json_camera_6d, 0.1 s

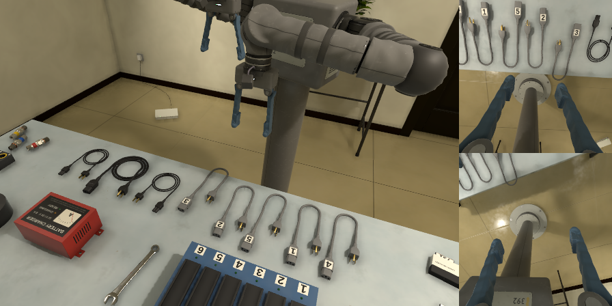R -23 -326 916, -3 79 61, -86 -33 38, 124. L 60 -75 780, -5 82 56, -89 -30 36, 78. Camera 667, 3 -79 -61
{"right": {"position": [-0.023, -0.326, 0.916], "rotation": [-0.502, 0.520, -0.691, -0.865, -0.326, 0.382], "gripper": 0.124}, "left": {"position": [0.060, -0.075, 0.780], "rotation": [-0.461, 0.482, -0.745, -0.886, -0.296, 0.357], "gripper": 0.078}}

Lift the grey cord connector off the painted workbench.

{"right": {"position": [-0.023, -0.326, 0.917], "rotation": [-0.502, 0.520, -0.691, -0.865, -0.325, 0.383], "gripper": 0.124}, "left": {"position": [0.003, -0.024, 0.797], "rotation": [-0.442, 0.448, -0.777, -0.894, -0.296, 0.337], "gripper": 0.070}}
